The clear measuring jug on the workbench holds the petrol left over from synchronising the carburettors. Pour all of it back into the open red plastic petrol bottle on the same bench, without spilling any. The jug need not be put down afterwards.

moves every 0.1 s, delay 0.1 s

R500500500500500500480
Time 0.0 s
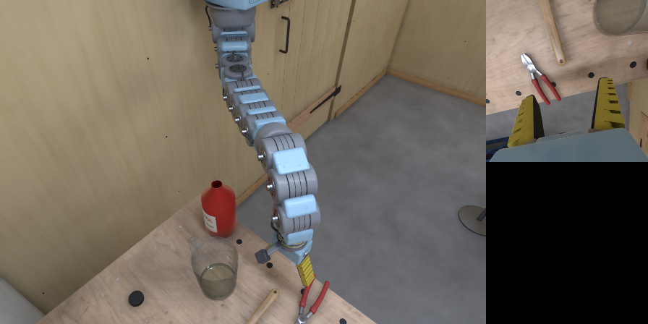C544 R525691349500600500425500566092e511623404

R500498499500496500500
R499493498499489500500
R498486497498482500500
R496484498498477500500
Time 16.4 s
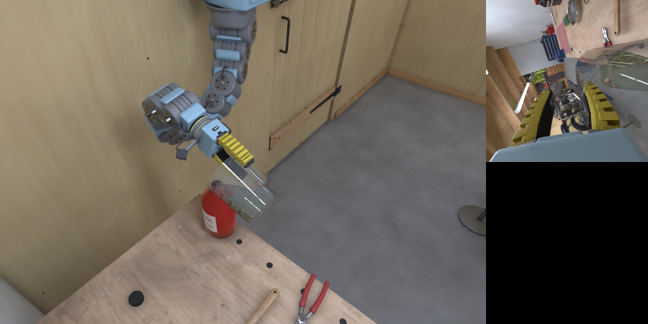C544 R499636382570533437475594522046e433657454

R499498500499500499500
R499498501
R499499501499500499500
R499498500
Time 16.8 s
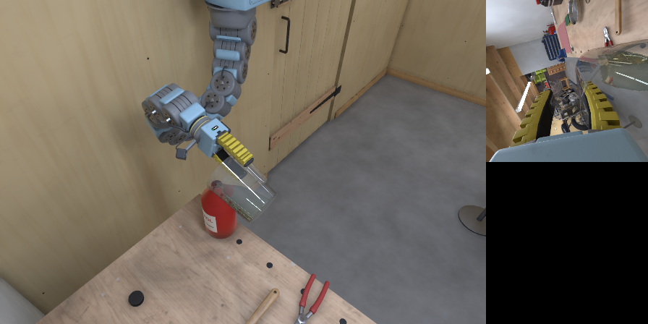C544 R499635382571532437476595521046e433658454

R499498500
R498498500499500499500
hold
R499499501499501499500
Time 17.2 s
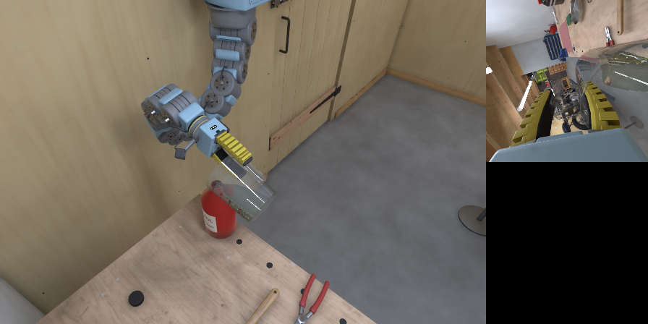C544 R498635382571530437477595520046e433659455

hold
R499500501500500499500
hold
hold
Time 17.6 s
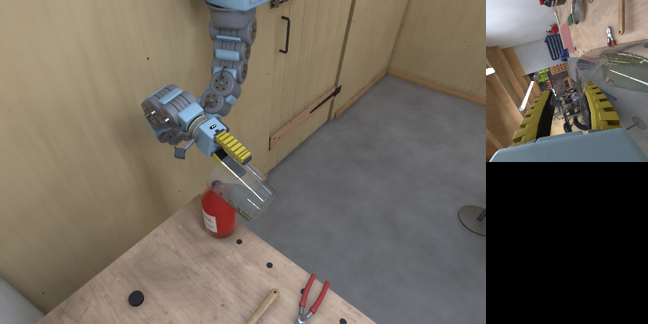C544 R498634383571529436478596519046e432659456

hold
hold
hold
hold
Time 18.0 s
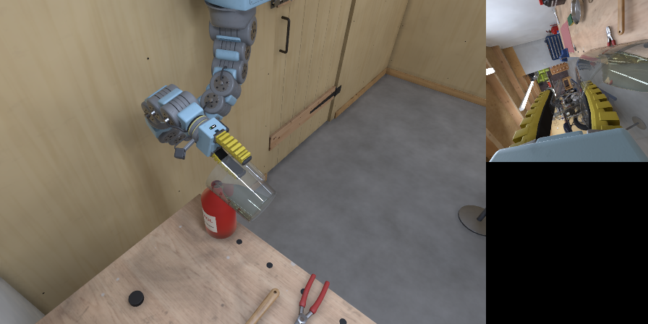C544 R498634383571529436478596519046e432659456

R500499500
R499499501499500499500
R499498501
R499499501499500499500
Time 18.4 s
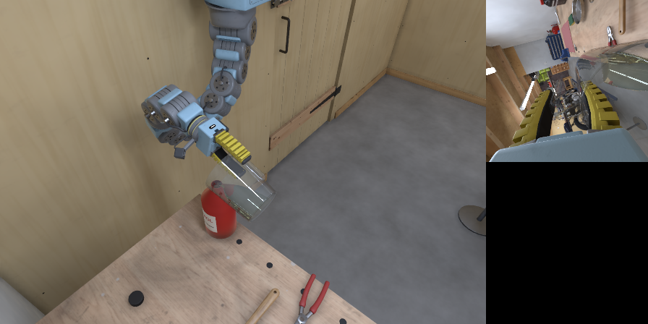C544 R498634383571528436479596519046e432660456

R499499500
R499499501499500499500
R499498501
R499499501499500499500
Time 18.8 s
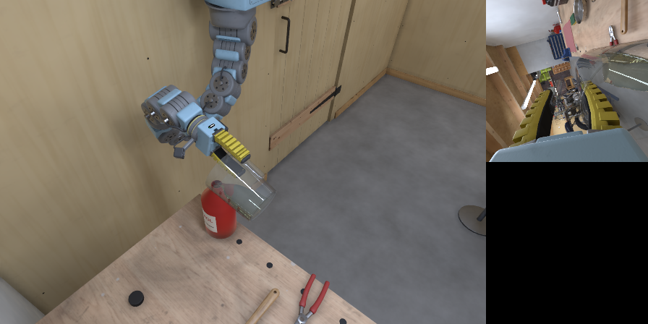C544 R497634383571526435480596517046e432660457

R499499501
R499499501499499499500
R499498501
R499498501499500499500
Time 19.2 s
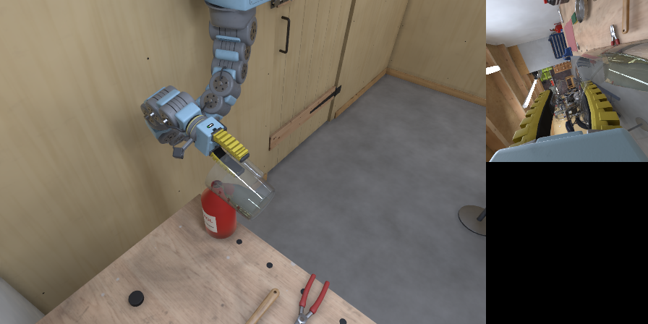C544 R497633384572525435481597516046e432661457

hold
R499499501499500499500
R499498501499500498500
R499499501
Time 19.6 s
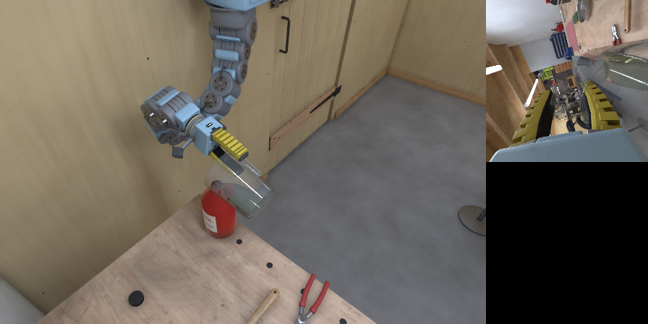C544 R496633384572523435483597515046e431662458

R499498501499500499500
R498498501
R498498501499500499500
R499498501498500499500
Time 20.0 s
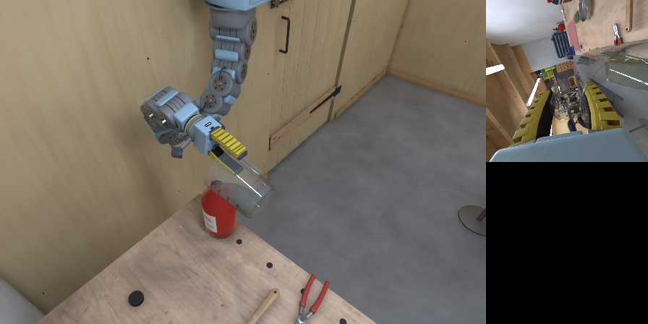C544 R496633385573521435484598514046e431663459

R499499501499500499500
R499499501499500498500
R499498501
R499499501499500499500
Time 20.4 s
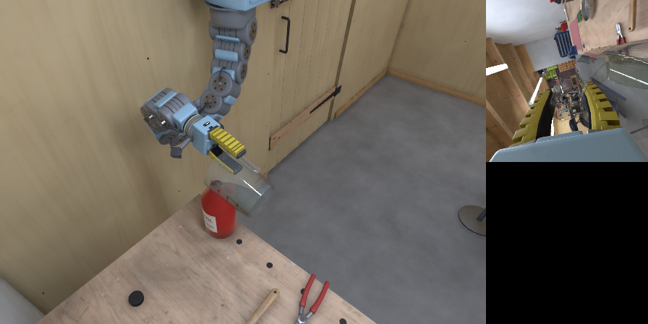C544 R495632385573518434486598512046e431665460

R498498501499500499500
R499499501499500499500
R499499501498500499500
R498499501498500499500
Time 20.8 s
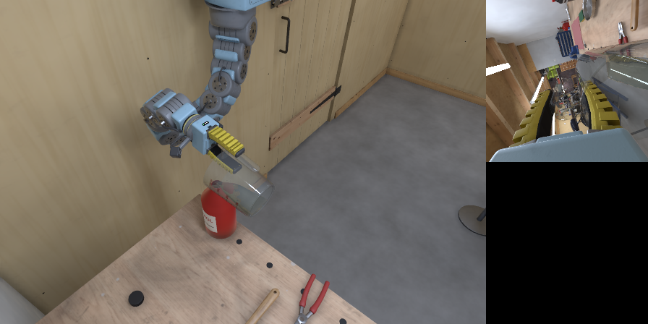C544 R495632385573516434488599511046e431665460

R498498502499500498500
R498498502499500498500
hold
R499499501498500499500
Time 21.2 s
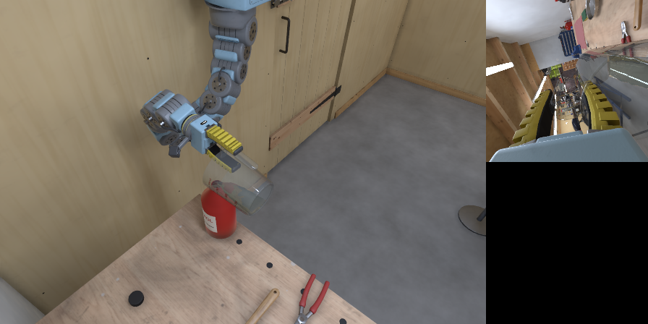C544 R494631386573514434490599509046e430667461

R499498502498500498500
R498498502499500498500
R498498501499500498500
R498499501498500498500
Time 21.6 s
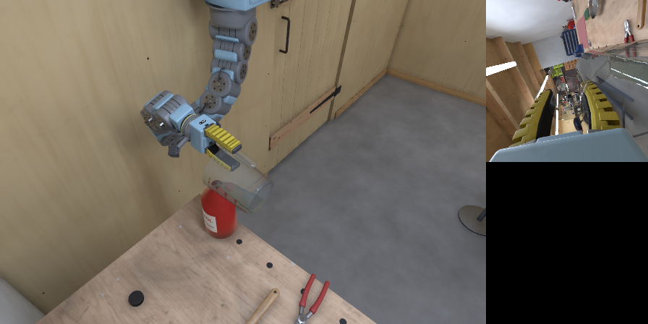C544 R493631387574511433492599507046e430669462

R497499502498500498500e499503506
R497498503498500498500
R497498503498500498500
R497499503498500497500
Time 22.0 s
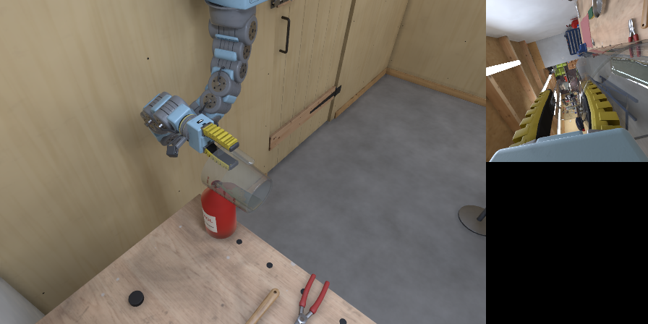C544 R492630388574506433495600504046e430670465

R497498503497500497500
R496498503497500497500
R496497503497500497500
R496497503497500497500
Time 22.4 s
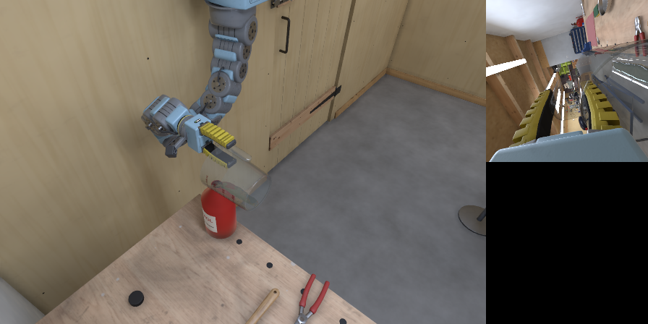C544 R490629389574500433500600500046e431674466

R496498504497500497500
R496498504497500497500
R496498503497500497500
R496499503497500497500
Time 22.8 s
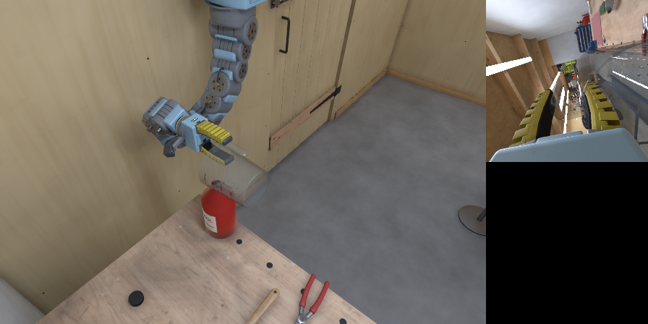C544 R489628391574494433504600496046e431677468

hold
hold
hold
R500499500
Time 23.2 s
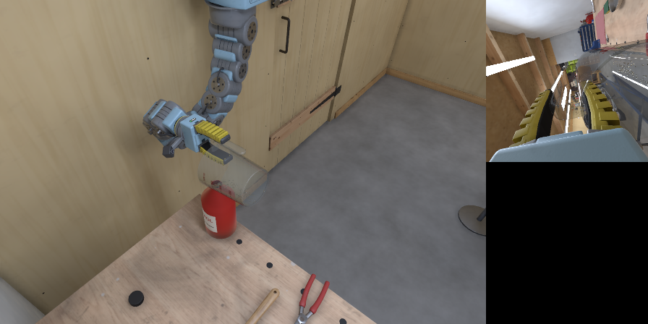C544 R488628392574492433506600494046e432679469

R500499500500500499500
hold
hold
hold
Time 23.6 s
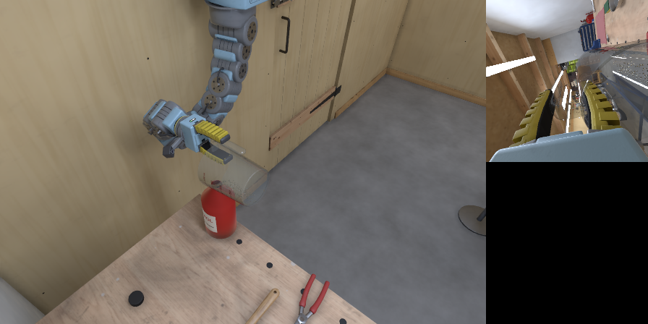C544 R488628392574491433507600494046e432679469

R498499501499500499500
R497499502498500498500
hold
hold
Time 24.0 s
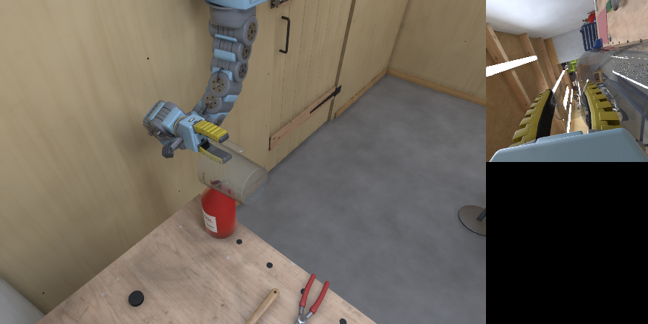C544 R487628392574489433508599493046e432681470

R500499500
hold
hold
hold
